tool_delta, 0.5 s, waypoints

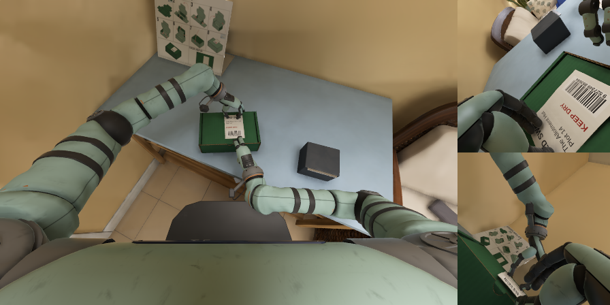R 30 489 253, -17 66 73, -18 -75 64, 18, tips 12 24 105, 18 54 105, 3 55 105. L 16 502 399, 0 100 0, -100 0 -4, 28, tips 13 -19 105, 18 -59 106, 3 -60 105. Base. Head 0 57. Camera 1340, 0 91 42, 100 0 0

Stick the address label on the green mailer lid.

R498471528507504497499t500500500i500499500m500499500 L500502507501501500503t500499500i499499500m500500501
